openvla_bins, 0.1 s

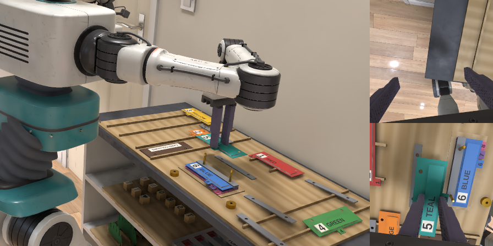R 96 52 1350, -10 93 36, -80 14 -58, 27. L -281 -172 1631, -11 93 35, 79 30 -54, 128. Base. Camera 1399, 11 -93 -35

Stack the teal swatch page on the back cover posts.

123 136 111 128 128 128 39 128 128 128 128 128 128 255 128 128 128
